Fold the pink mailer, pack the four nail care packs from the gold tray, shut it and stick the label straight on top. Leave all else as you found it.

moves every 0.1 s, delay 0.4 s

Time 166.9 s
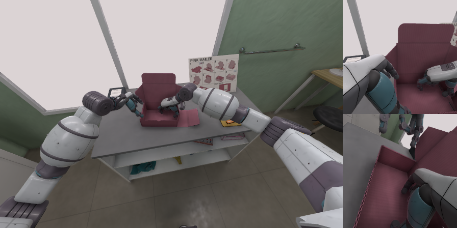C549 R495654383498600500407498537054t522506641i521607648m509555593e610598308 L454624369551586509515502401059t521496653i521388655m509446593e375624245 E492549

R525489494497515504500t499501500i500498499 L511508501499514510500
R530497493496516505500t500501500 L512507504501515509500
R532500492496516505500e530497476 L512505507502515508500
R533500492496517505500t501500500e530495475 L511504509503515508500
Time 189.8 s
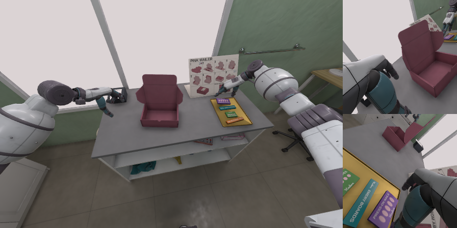C549 R605643422500598521400501498078t521491653i521625654m509555593e627581307 L421614364525596509464518409058t521496654i521388655m509446593e349597237 E492549

R501525495500506500500e507508489
R501520498501503500500
R499515500
R499509500
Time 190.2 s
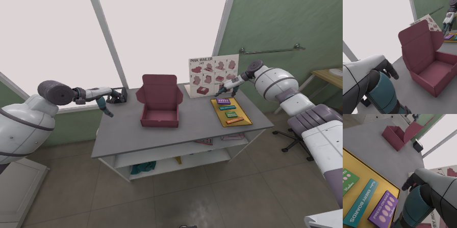C549 R605644422500598521400501500077t521492653i521624654m509555593e627582306 L421614364526596509464518409058t521496654i521388655m509446593e349597236 E492549

R500505500
hold
L500500500
hold
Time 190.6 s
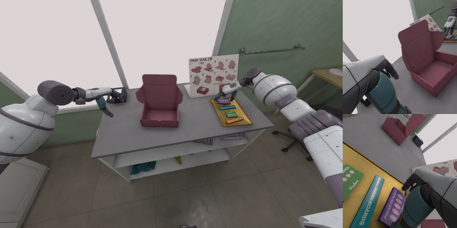C549 R605652420502598521400501506076t521492653i521624654m509555593e629585303 L421614364525596509464518409058t521496654i521388655m509446593e349597236 E492549

R500501500t500501500i500498501
Rt500504500i500494500
R500502499500500501500t500508500i500491500
R501503499t500511500i500489500
R501505499499500501500t501512500i500495500
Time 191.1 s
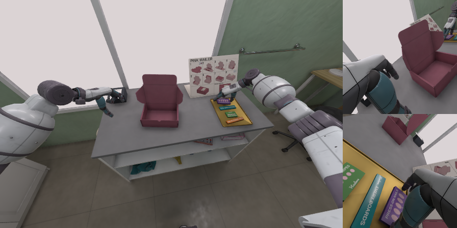C549 R605654420502598521400501506076t521492653i521624654m509555593e628585303 L421614364525596509464518409058t521496654i521388655m509446593e349597237 E492549

Rt501507500i500494500
Rt502505501i501495501m500500499
Rt503509502i501490502m500500496
Rt503514502i502486502
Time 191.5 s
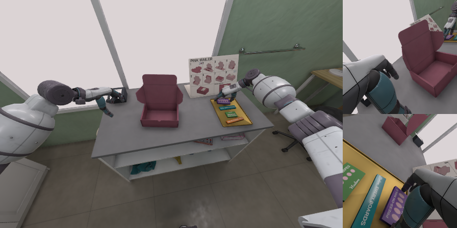C549 R606654420502598521400500506069t520496653i521616654m509555593e629585303 L421614364526596509464518409058t521496654i521388655m509446593e349597237 E492549

Rm500500496
Rm500500496
Rm500500496
R500505500
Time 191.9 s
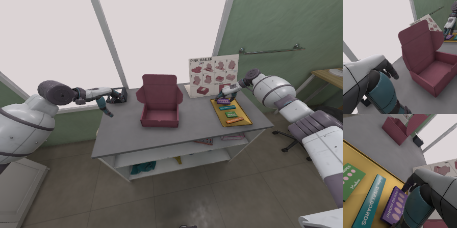C549 R606654420501598521400500506066t519498653i521614655m509555591e628585303 L421614364526596509464518409058t521496654i521388655m509446593e349597237 E492549

R501504500m500500496
hold
R500503500m500500496
hold
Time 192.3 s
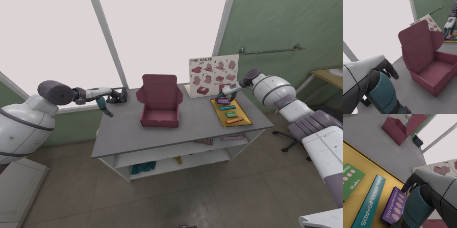C549 R606653420501598521400500506065t520499653i521613655m509555587e628585303 L421614364526596509464518409058t521496654i521388655m509446593e349597237 E492549

Rm500500496
hold
hold
R500499500
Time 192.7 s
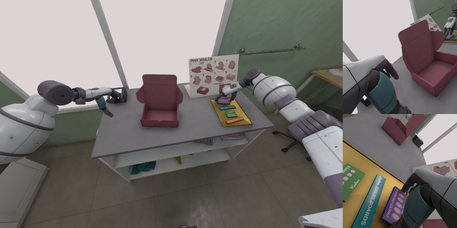C549 R606653420501598521400500506064t520499653i521613655m509555582e629585303 L421614364526596509464518409058t521496654i521388655m509446593e349597237 E492549

R500493500
R498485498
R494479495
R484480486
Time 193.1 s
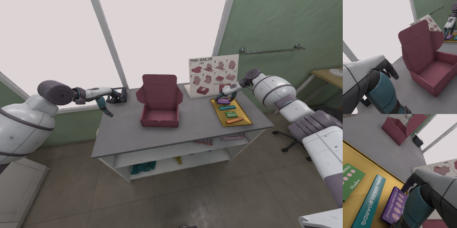C549 R606653420501598521400500506064t520499653i521613655m509555579e629585303 L421614364526596509464518409058t521496654i521388655m509446593e349597237 E492549

R475484478500501500500
R467489472500502500500
R462491468500502501500e522498475
R460492466500502501500e520496478
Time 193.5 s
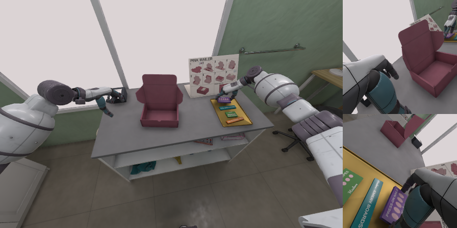C549 R604648419501598521400500506064t521500653i522613655m509555579e631584301 L421614364526596509464518409058t521496654i521388655m509446593e349597236 E492549

R460492466e517497481
R459492466499501501500e513498484
R459492467499502501500e511497486
R460491467500502501500
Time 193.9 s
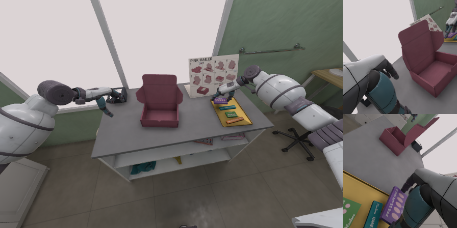C549 R591642408502598521400500508064t521500653i522613655m509555579e640584291 L421614364526596509464518409058t521496654i521388655m509446593e349597236 E492549

R460493466499502501500
R460491467
R460491467500501501500
R460491467500502501500
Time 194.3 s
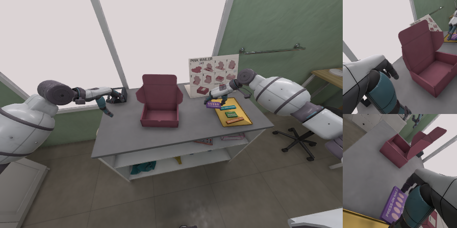C549 R573638393503598521401501511064t521500653i522613655m509555579e647582284 L421613364526596509464518409058t521496654i521388655m509446593e349597236 E492549

R460491467
R459492470500502501500e496503504
R458493474500502501500e492505508
R455494483499503500500
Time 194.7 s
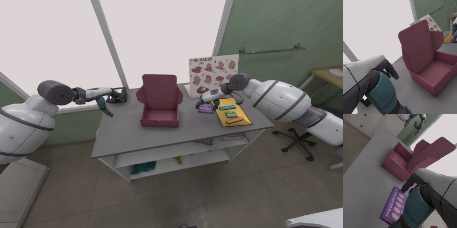C549 R555635379503598521401500514064t521500653i522613655m509555579e649581280 L421614364526596509464518409058t521496654i521388655m509446593e349597237 E492549

R452496492499504500500t499513501m500501500
R449498500500505501500
R448497505500505501500
R449498508500504500500
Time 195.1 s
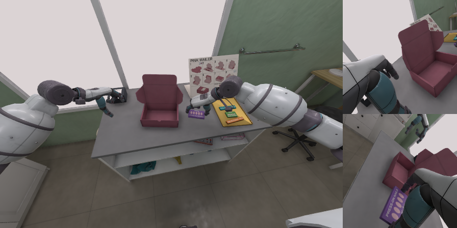C549 R537631366503598521401500517064t521500653i522613655m509555579e647583282 L421614364525596509464518409058t521496654i521388655m509446593e349597237 E492549

R450498512500504500500
R451498518
R453500522
R457502524
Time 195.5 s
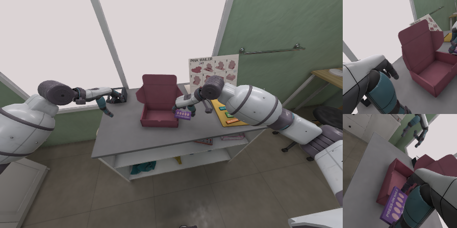C549 R516630365504598520403499524064t520500653i522613655m509556579e634592293 L421614364525596509464518409058t521496654i521388655m509446593e349597237 E492549

R463507522
R474519516
R486530509t502512501i500488500e487510500
R495538503
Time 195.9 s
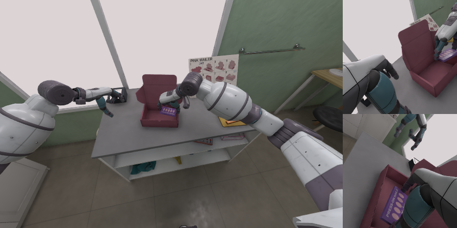C549 R494630372505598519404500527064t520500653i522613655m509556579e614598306 L421614364525596509464518409058t521496654i521388655m509446593e349597237 E492549

R500539501
R501534500
R501524500
R500516500
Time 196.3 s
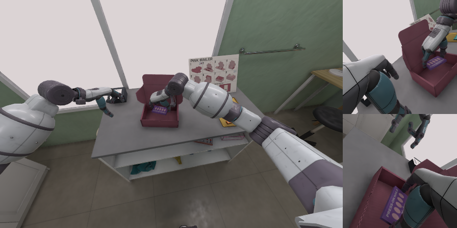C549 R482637379505598519404500527064t520500653i522613655m509556579e602602311 L421614364525596509464518409058t521496654i521388655m509446593e350597236 E492549

R500508500
R500503500t499513501
hold
hold
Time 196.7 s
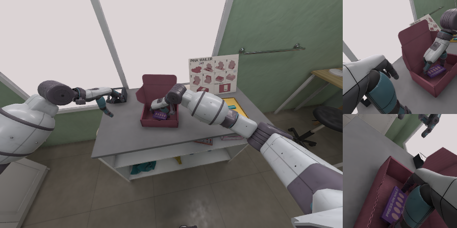C549 R482652379505598519404500527064t522500653i521613655m509556579e601608307 L421614364525596509464518409058t521496654i521388655m509446593e349597236 E492549

hold
hold
hold
R500499499500501500500
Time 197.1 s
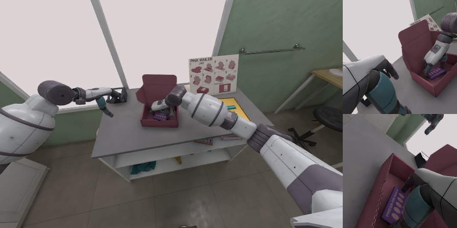C549 R482654380505598520404499527064t521500653i521613655m509556579e601608307 L421614364525596509464518409058t521496654i521388655m509446593e349597237 E492549

hold
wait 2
Rt500506501i500494501
Rt499500500i500499500
Rt500499500i500501500
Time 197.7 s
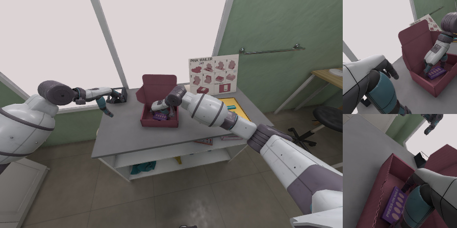C549 R482653379505598520404499528064t520500653i521613655m509556579e601608306 L421614364525596509464518409058t521496654i521388655m509446593e349597237 E492549

hold
Rt501500500i500501500
Rt500499500
Rt500496500i500503500
Ri500504500
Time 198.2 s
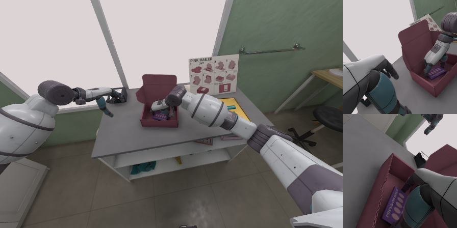C549 R482653379505598520404499528066t520498653i521614654m509556579e601608306 L421614364525596509464518409058t521496654i521388655m509446593e349597237 E492549

Rm500500501
Rt500501500i500502500m500499507
Rt501502500
Rm500500507
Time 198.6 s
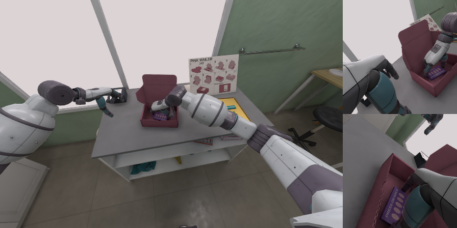C549 R482653379505598520404499528071t520495653i521617654m509556579e601608306 L421614364525596509464518409058t521496654i521388655m509446593e349597237 E492549

R500501501m500500507
Rm500500507
R501501500
R501501500
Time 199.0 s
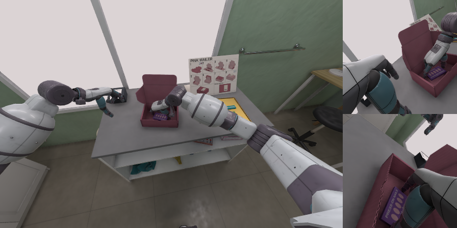C549 R482653379505598520404499528072t520495653i521620654m509555584e601608306 L421614364525596509464518409058t521496654i521388655m509446593e349597237 E492549

R500501501
hold
R500501500
hold
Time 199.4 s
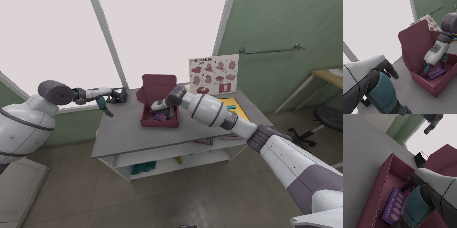C549 R482654379505598520404499528071t521496653i521620654m509555592e601608306 L421614364525596509464518409058t521496654i521388655m509446593e349597236 E492549

hold
R500490501498500500500
R500479501495500501500
R501466502490500503500
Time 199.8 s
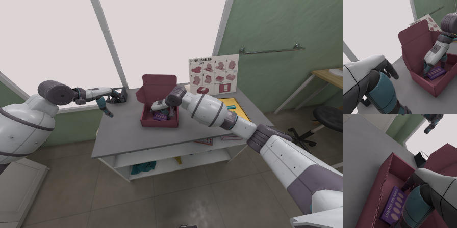C549 R482654380505598520404499528071t521496653i521620654m509555592e601609306 L421614364525596509464518409058t521496654i521388655m509446593e349597237 E492549

R501460503487499504500
R501463503489499503500
R501474502492500502500
R500487501
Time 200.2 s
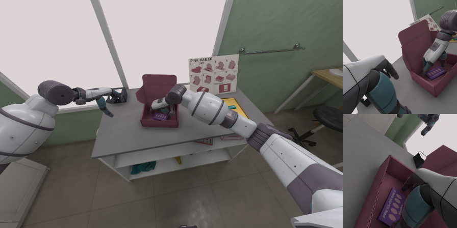C549 R482648380504599514404500528071t521496653i521620654m509555592e600605309 L421614364525596509464518409058t521496654i521388655m509446593e349597237 E492549

hold
R500500500
hold
R502500499t500502500i500497500
